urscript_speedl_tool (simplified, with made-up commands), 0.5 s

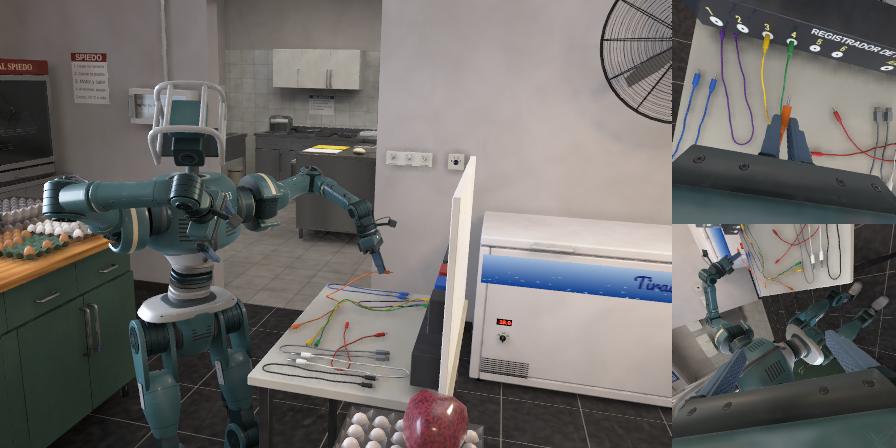R -256 359 1317, 18 62 76, -18 78 -60, 110. L 163 607 1836, 36 93 -11, -27 0 -96, 11. Base. Camera 771, 1 24 97, 100 -2 0

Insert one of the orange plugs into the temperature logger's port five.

right: speedl(in_tool([0.000, 0.000, 0.000, 0.00, 0.00, 0.00]), a=5)
right: rq_move(0)
left: speedl(in_tool([0.103, 0.077, 0.232, 0.00, 0.00, 0.01]), a=5)
left: rq_move(255)
set_base([0.000, 0.000, 0.000])
